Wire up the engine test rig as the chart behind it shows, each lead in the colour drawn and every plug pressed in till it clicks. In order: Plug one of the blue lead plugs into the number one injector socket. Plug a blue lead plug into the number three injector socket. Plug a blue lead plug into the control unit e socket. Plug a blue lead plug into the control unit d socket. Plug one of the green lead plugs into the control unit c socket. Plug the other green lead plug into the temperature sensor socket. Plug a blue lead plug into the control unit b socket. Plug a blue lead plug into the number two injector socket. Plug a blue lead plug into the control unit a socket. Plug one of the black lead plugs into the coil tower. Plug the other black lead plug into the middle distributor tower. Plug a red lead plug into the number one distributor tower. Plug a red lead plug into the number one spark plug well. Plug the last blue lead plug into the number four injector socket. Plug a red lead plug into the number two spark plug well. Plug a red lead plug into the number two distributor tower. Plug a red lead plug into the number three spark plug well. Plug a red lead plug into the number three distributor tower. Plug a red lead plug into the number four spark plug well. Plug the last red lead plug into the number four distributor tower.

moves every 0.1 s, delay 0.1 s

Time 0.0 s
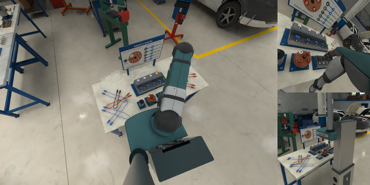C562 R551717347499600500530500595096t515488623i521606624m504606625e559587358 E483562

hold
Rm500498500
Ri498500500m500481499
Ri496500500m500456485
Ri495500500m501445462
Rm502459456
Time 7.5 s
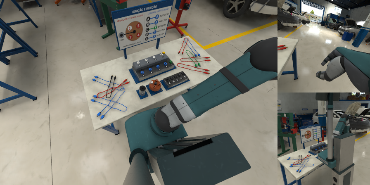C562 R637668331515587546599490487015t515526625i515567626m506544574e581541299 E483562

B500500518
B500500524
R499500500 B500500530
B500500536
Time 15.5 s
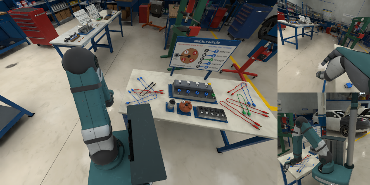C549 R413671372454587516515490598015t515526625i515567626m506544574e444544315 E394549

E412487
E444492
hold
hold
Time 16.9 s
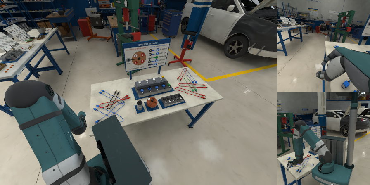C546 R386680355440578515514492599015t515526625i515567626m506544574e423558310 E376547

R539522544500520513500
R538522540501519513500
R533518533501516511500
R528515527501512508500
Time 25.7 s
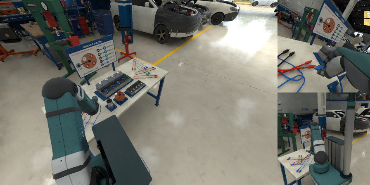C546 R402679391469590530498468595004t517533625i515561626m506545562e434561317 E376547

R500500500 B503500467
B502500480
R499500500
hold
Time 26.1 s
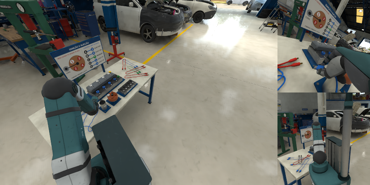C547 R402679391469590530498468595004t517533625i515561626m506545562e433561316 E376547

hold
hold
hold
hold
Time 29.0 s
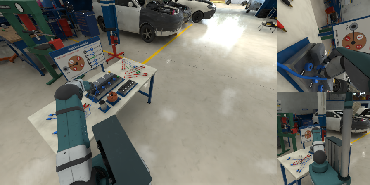C547 R394671433529582549418495557004t517534625i516561626m506545562e428577325 E376547

hold
hold
hold
hold
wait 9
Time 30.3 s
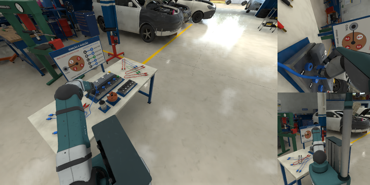C547 R394671433529582549418495557004t517534625i516561626m506545562e428577325 E376547

hold
hold
hold
hold
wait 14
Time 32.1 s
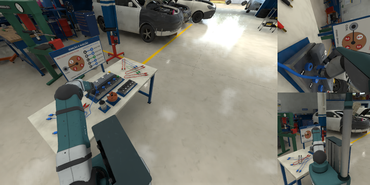C547 R394671433529582549418495557004t517534625i516561626m506545562e428577325 E376547

hold
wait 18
R498502500499497496500
R497504500498494493500
R497506500498495494500
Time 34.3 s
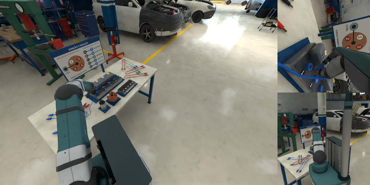C546 R394672433530582549417496556004t517534625i516561626m506545562e428577326 E376547

R499506499
R500506499
R500505500
R500505500
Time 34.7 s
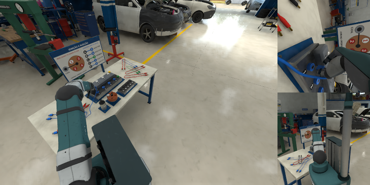C546 R393674433532581549415502553004t517534625i516561626m506545562e427579326 E376547

R500504500
R500504500
R500504500
R500503501497500499500
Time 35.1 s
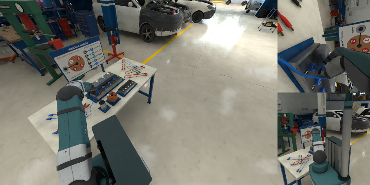C546 R393676433532581549415502553004t517534625i516561626m506545562e427580327 E376547

R500503501495500498500
R499503500499498497500t500518495i503482494
R500503498505497498500t501521493i504479492
R501503497507499502500t502523492i504477491
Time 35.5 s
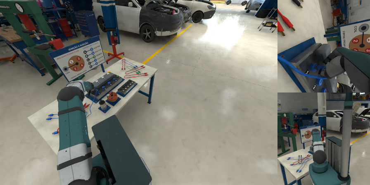C547 R393677433533582547415505552004t516533625i516561626m506545562e427582327 E376547

R502503498505503506500t502526490i504474489
R502503500499506506500t502528488i502471487
R502503502494506504500t502529487i503470486
R500502503495502501500t503529488i506471487
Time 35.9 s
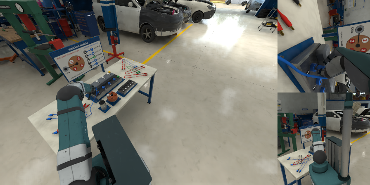C546 R393677433530580551416497554004t515534625i515561626m506545562e427580327 E376547

R499503501499498498500
hold
hold
hold
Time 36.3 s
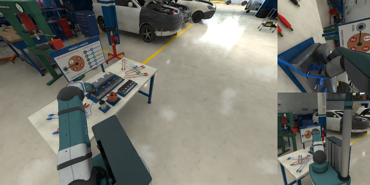C546 R393677434531582548416500555003t515534625i515561626m506545562e427581328 E376547

R500505499t504532485i506468484
R500507498t504533485i507467484
R500509498
R501510499i507466483
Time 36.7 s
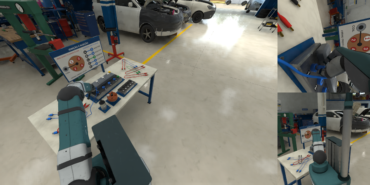C546 R393678433531582548416500555003t514535625i515561626m506545562e427581327 E376547

R501511499
R501513499499500499500
R501515499
R501514499
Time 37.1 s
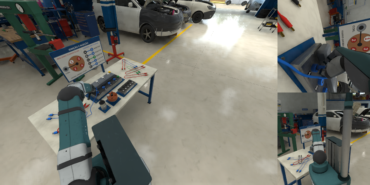C546 R393679433531582549416499554003t514535624i515561626m506545562e426582328 E376547

R501513499
hold
hold
R500506500499500500500t506529487i506469486m500500501
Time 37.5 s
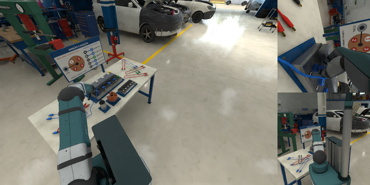C546 R393679433531581549416499554003t513535624i515561626m506545562e426582328 E376547

R500501500500500500500t504515494i503483493m500499505
R500500500t502499499i500499498m500499509
Rt502493500i500505499m500499506
Rt502493500i500506500
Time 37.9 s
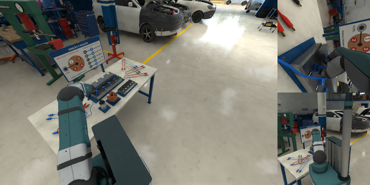C547 R393679433531581549416499554004t514534624i515561625m507544567e427582327 E376547

R499500499t501493500i500505500m500500502
R499497499t500496500i500502500
R498492498m500500502
R496479495500499500500m500500502
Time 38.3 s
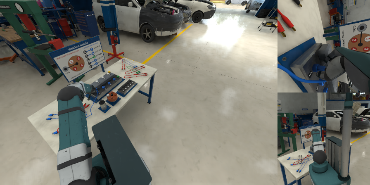C547 R393679432531581549416499554013t515526624i516566625m507543571e427581327 E376547

R495466492m500500502
R496458491500499500500m500500502
R498460493t500501500
R499475497i500499500
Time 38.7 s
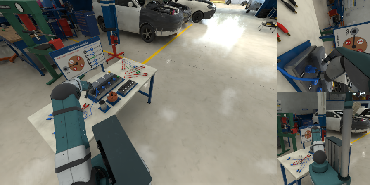C546 R391667430530581550415498553014t515526624i515567625m507543573e427573323 E376547

Rt500501500
R500500500
hold
hold
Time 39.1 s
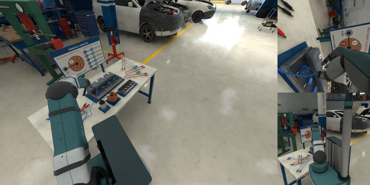C547 R391661429530582550415499553013t516527624i516566625m507543574e428569321 E376547

hold
R493499473499499501500t500499500i500502500
R486499446497498503500
R482501430496497503500
R482507430495497503500
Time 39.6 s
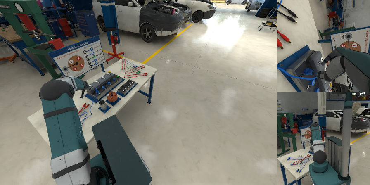C546 R387661415527583548414498552014t515526624i516568625m507543574e427559313 E376547

R482512432495497503500
R482512432495496503500
R482512430495495502500
R481512430494495502500
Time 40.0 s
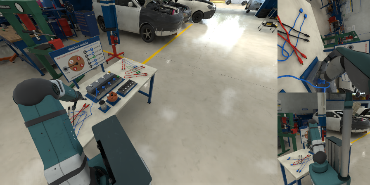C546 R380665387521587545412497547015t515526624i516568625m507543574e424551302 E376547

R479513431494494502500
R477513432494494502500
R471513435494492502500
R465513437494491502500
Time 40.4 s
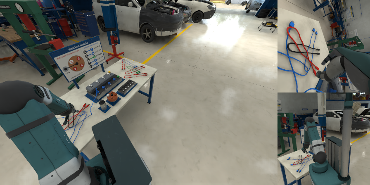C546 R373669363515590540409498541015t515526624i516568625m507543574e422547295 E376547

R462514438494490502500
R463514437494490501500
R471513433494490501500
R480512429495490501500
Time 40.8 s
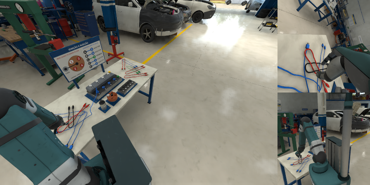C547 R357676335508594534404499527015t515526624i516568625m507543574e412547286 E376547

R488511427495490501500
R493511426495489500500
R498511425495488500500
R501510430495489500500
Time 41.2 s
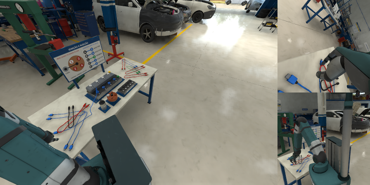C547 R354680307503596529401499513015t515526624i516568625m507543574e408546276 E376547

R501506453497493500500
R499502479498497500500
R499501494
hold
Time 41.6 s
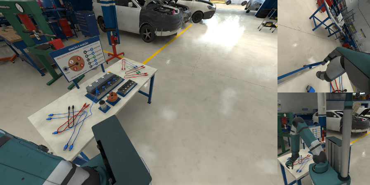C547 R354682292501597526400500504015t515526624i516568625m507543574e406546272 E376547

R499500498 B499500499
B490500494
B476500487
B465501482
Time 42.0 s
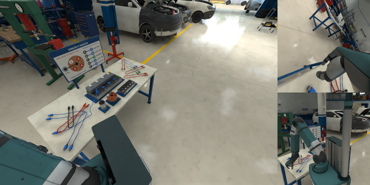C546 R354683292501597526400500504015t515526624i516568625m507543574e407546272 E376547

B464501481
B473500487
hold
hold
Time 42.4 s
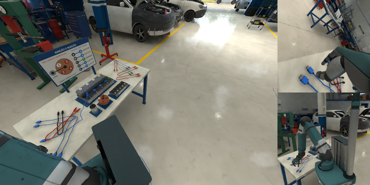C547 R353682291501597525400500504015t515526624i516568625m507543574e405546271 E376547

hold
hold
hold
hold
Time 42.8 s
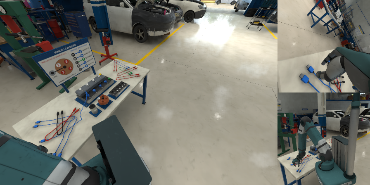C547 R354682291501597525400500504015t515526624i516568625m507543574e406546271 E376547

hold
E505500
E526499
E558497
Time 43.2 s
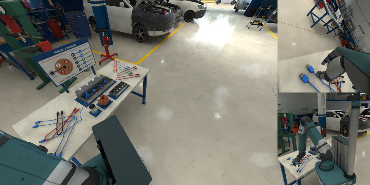C547 R354682292501597525400500504015t515526624i516568625m507543574e406546272 E376547

E592495
E614494
E619494
E604495
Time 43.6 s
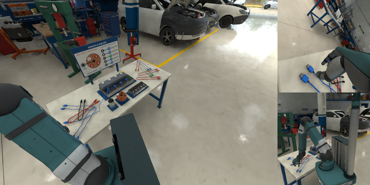C546 R378683333508597524406500534015t515526624i516568625m507543574e421546298 E393546

E572497
hold
hold
hold
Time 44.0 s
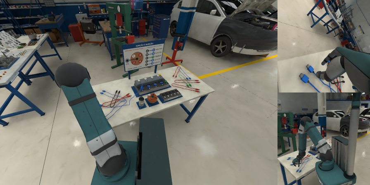C545 R422683371517597519424500566015t515526624i516568625m507543574e450547323 E414545

hold
hold
hold
R491500504499500501500
R484500507498501502500
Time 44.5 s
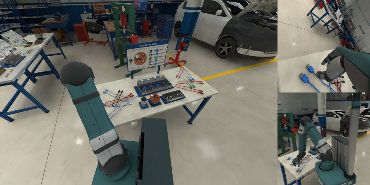C545 R423683372517597519425500566015t515526624i516568625m507543574e451547324 E415545

R486500506
R494500502
hold
hold
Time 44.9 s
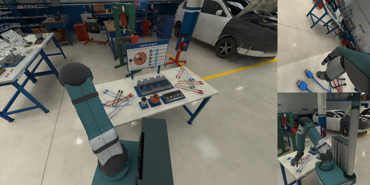C545 R419683374515597517426500567015t515526624i516568625m507543574e449547324 E415545

B499500500
B490500500
B476500500
B464500499
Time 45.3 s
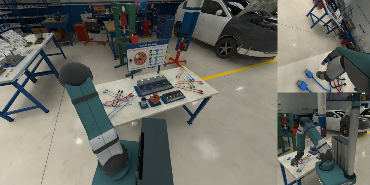C545 R419683374515597517426500567015t515526624i516568625m507543574e450547324 E415545

B463500498
B473500498
hold
hold
